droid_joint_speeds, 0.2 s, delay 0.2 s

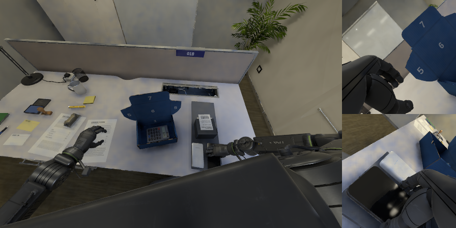R joints 9 82 -75 111 -55 10 82, 221 -302 771, 0 0 -100, 34 94 0, 68, tips 14 3 106, 18 84 106, 3 83 105, -11 83 102, -23 80 90. L joints -39 58 6 133 26 -15 22, 395 242 961, 47 -24 -85, -75 39 -53, 33, tips 13 -16 105, 17 -62 105, 4 -62 105, -10 -63 102, -23 -64 91. Torso joints 801. Base. Camera 120 -17 1458, 54 -13 -83, -23 -97 0

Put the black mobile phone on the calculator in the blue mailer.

[0.00, 0.00, -0.01, 0.00, -0.01, 0.00, 0.01, 0.35, 0.000, 0.000, 0.000, 0.000, 0.000, 0.000, 0.000, 0.000, 0.000, 0.000, 0.000, 0.000, 0.000, 0.000, 0.000, 0.00, 0.00, 0.00, 0.00, 0.00, 0.00, 0.00, 0.59, 0.000, 0.000, 0.000, 0.000, 0.000, 0.000, 0.000, 0.000, 0.000, 0.000, 0.000, 0.000, 0.000, 0.000, 0.000, 0.000, 0.000, 0.000, 0.00]
